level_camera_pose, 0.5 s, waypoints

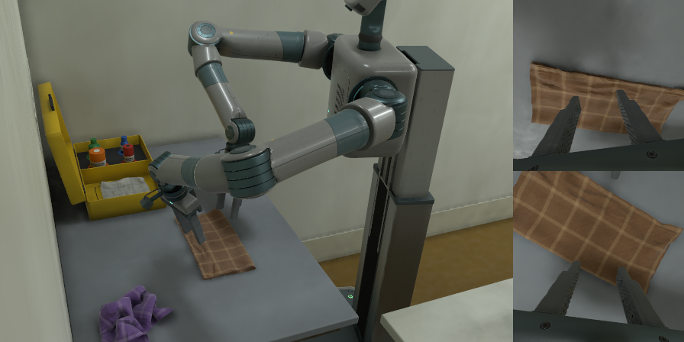R -54 965 1448, -13 99 -10, -68 -1 74, 56. L -144 967 1323, 24 95 22, -68 1 73, 56. Base. Camera 1045, 2 49 87, 100 -4 0
R487741612487599490432499574056 L464742581524595522432501573056 B500500500

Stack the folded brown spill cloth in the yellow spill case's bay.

R492746602481598493462500593056 L463746590536592515462499592056
